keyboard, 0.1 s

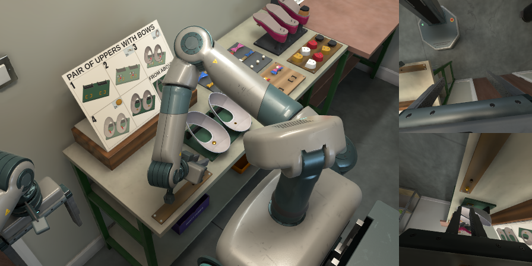R 5 979 743, 38 64 67, -87 0 49, 24. L -328 792 375, 0 100 0, -65 0 -76, 128. Base. Camera 1072, 0 75 66, 100 0 0

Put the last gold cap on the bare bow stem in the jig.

R> f13 s2
